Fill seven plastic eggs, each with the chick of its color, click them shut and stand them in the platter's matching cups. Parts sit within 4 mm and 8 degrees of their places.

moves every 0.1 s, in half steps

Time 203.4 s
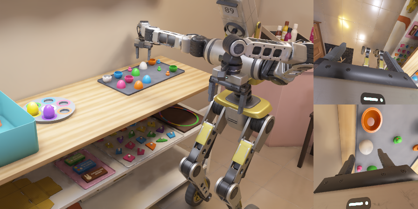C527 R491699797500600500594499465068e504636726 L569635521500600500427500569110e637594542

hold
R500500500
hold
R499502498
R499512498
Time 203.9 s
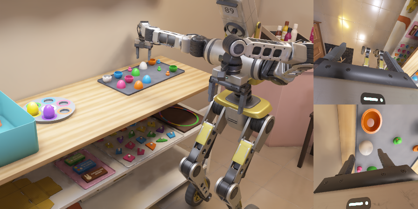C527 R491699797500600500594500465068e504636726 L569635521500600500427500569110e637594542

R501526497
R501544497
R500554500
R498544501
R500526500
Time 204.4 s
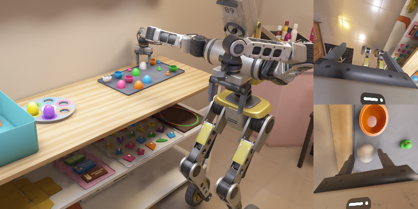C527 R491710796500600500594500465068e506636728 L569635521500600500428500569110e637594542

R499512498501500502500
hold
hold
R500500500500500500477
hold
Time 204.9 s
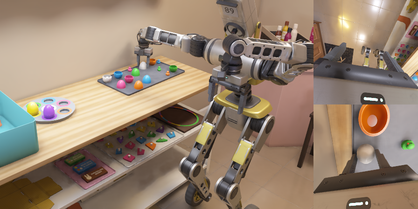C527 R491711796500600500593500465050e506636728 L569635521500600500427500569110e637594542

hold
hold
R500496500
R498484496
R493468490
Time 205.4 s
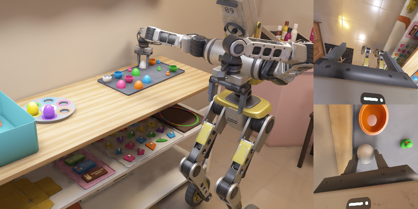C527 R490709796500600500593500465048e505636728 L569635521500600500427500569110e637594542

R480444476
R469426460
R458422448
R451430438
R444450430e469500439
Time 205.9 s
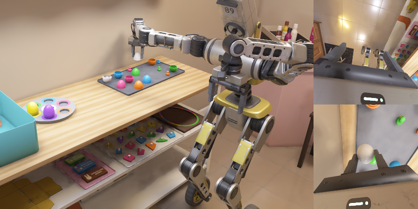C527 R480690783500600501593501465048e496635714 L569635521500600500427500569110e637594542

R439470421
R437486418
R435494417
R435500417
R435500417
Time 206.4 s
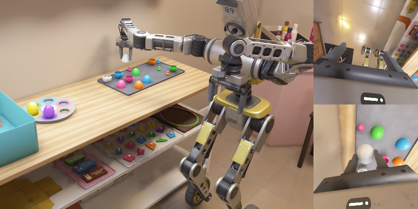C527 R465688763500600500593501464048e490635696 L569635521500600500427500569110e637594542

R434500415
R434500415
R435502417
R436504419e498506462
R441508425e499512469
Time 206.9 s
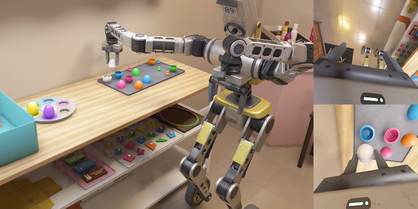C527 R446688739500600500593500464048e489635682 L569635521500600500427500569110e637594542

R449514435e500506475
R461512453e499504489
R475508470
R491506487
hold
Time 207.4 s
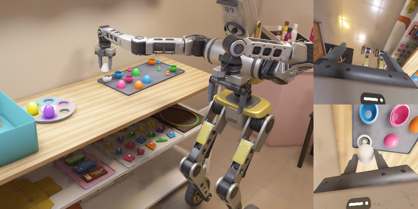C527 R438691729500600500593500464048e489636678 L569635521500600500427500569110e637593542

hold
hold
hold
R502514512
R506532524499500498500
R508546523
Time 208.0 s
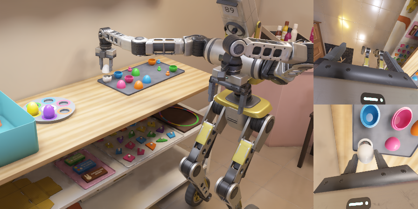C527 R439695733500600500593499464048e489638680 L569635521500600500427500569110e637593542

R505550513
R501540506
R501528502500500500505
R500516500
R499512498
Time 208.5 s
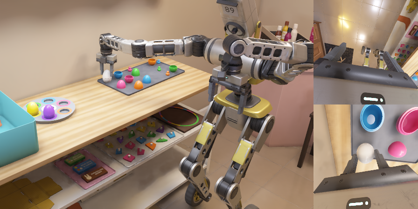C527 R440703734500600500593500464050e489642682 L569635520500600500427500569110e637593542

R499518498
R499526498
R499530498
hold
R499516498
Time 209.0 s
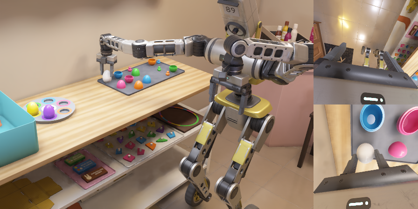C527 R440703734500600500593500464050e489643682 L570636520500600500427500569110e637593542

R498500496
R497468486
R494436472500500500504
R489432449
R482452428
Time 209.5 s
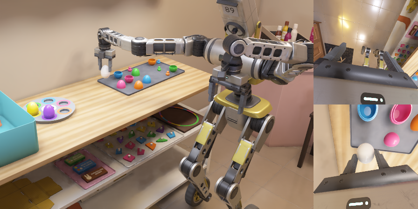C527 R438693728500600500593500464051e489637677 L569635521500600500428500569110e637594542

R476476413
R475490404
R474498402
R475500404
R477500412
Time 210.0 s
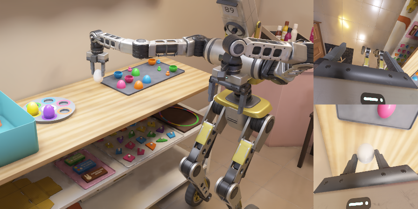C527 R432690703500600500593500464051e491635662 L569635521500600500427500569110e637593542

R480500422
R486502444
R491504466
R497504486
hold
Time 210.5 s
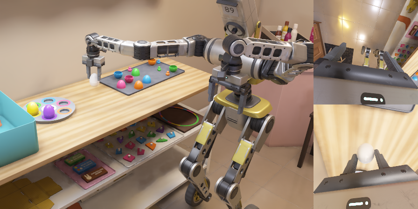C527 R428690690500600500593500464051e492635657 L569635521500600500428500569110e637593542

hold
hold
B503500500
B512500500
B524500500
B537500500
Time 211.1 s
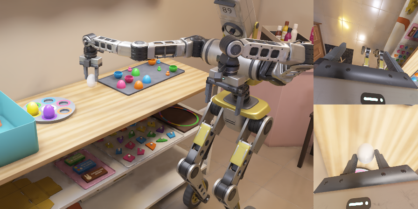C527 R424690685500600500593500464051e489635654 L565635516500600500427500569110e633593539

B547500500
B555500499
B561500499
B565500500
B565500500
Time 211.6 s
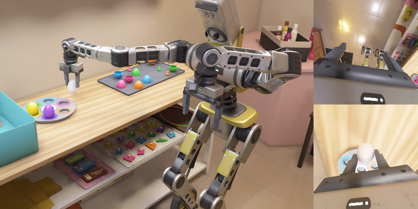C527 R402690662500600500593500464051e469635632 L543635493500600500428500569110e613593517

B563500500
B558500499
B552500500
B542500500
B531500500
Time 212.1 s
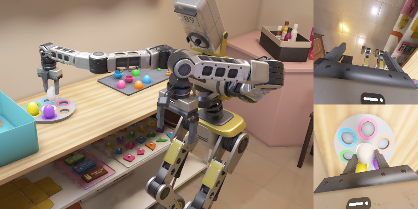C527 R383691642501600500593500464051e448635611 L523636472500600500428500569110e592593495

R501498502 B519500499
hold
hold
hold
hold
